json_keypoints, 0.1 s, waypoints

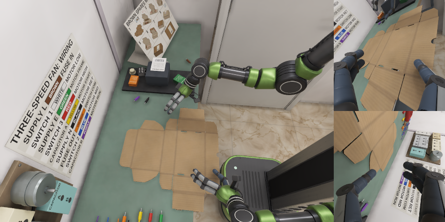R 630 -158 951, 54 76 -35, -1 43 90, 58, tips 0 -37 146, 12 37 147, -12 37 147. L 456 104 930, 64 -67 -38, -71 -32 -63, 108, tips 0 63 145, 12 -62 147, -12 -62 147. Base. Camera 559 306 1706, 9 -52 -85, -99 -12 -4
{"right": {"points": [564.2, -249.3, 993.2, 630.2, -174.9, 915.6, 629.1, -141.4, 985.7], "thumb": [0.0, -37.4, 145.6], "index": [11.5, 37.5, 146.6], "middle": [-11.5, 37.5, 146.6]}, "left": {"points": [379.3, 184.8, 975.4, 410.4, 84.2, 889.3, 501.0, 124.5, 969.8], "thumb": [0.0, 63.1, 145.3], "index": [11.5, -61.7, 146.9], "middle": [-11.5, -61.7, 146.9]}, "base": [0.0, 0.0, 0.000]}

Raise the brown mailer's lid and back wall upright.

{"right": {"points": [605.7, -250.0, 969.6, 660.4, -163.9, 898.9, 634.6, -131.5, 946.9], "thumb": [0.0, -30.8, 144.6], "index": [11.5, 31.8, 146.1], "middle": [-11.5, 31.8, 146.1]}, "left": {"points": [376.2, 183.1, 973.3, 406.5, 81.6, 888.1, 497.5, 122.0, 967.9], "thumb": [0.0, 63.4, 145.2], "index": [11.5, -62.1, 146.8], "middle": [-11.5, -62.1, 146.8]}, "base": [-0.4, 0.0, 0.000]}
